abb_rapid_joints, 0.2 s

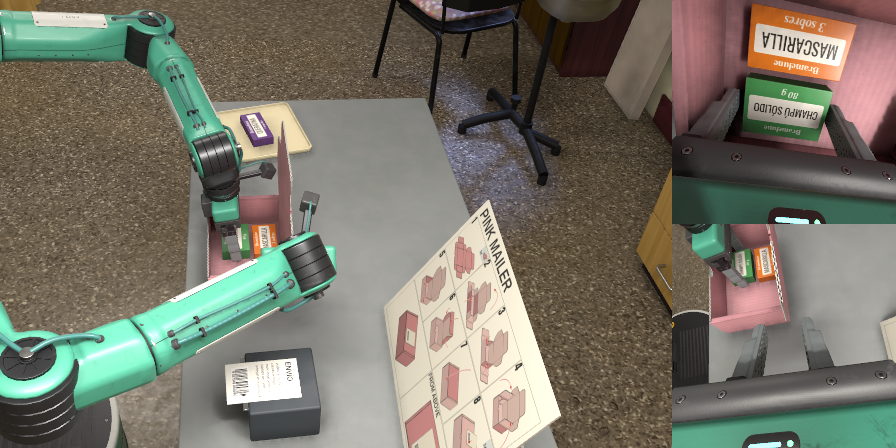R joints 87 55 -90 84 131 -64 -67, 665 -250 982, 6 73 -68, 100 -9 -1, 35. L joints 79 17 -94 93 71 -80 74, 587 -8 823, 14 -1 -99, -7 -100 0, 89. Torso joints 597. Base. Camera 512 -1129 1847, 18 73 -66, 98 -20 5
T_ROB_R: MoveAbsJ [86.8,54.8,-89.8,84.3,131.2,-63.7,-66.7], vmax, fine, tool0;
T_ROB_R: g_MoveTo 35.2;
T_ROB_L: MoveAbsJ [78.9,17.1,-94.4,92.8,70.9,-80.4,74.1], vmax, fine, tool0;
T_ROB_L: g_MoveTo 89.0;
Set_torso [596.8];
Set_base [0.0,0.0,0.0];

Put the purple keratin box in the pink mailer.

T_ROB_R: MoveAbsJ [86.8,54.9,-89.8,84.3,131.2,-63.7,-66.7], vmax, fine, tool0;
T_ROB_L: MoveAbsJ [80.9,17.5,-92.6,94.1,72.9,-82.9,74.3], vmax, fine, tool0;
Set_base [0.0,0.1,0.0];
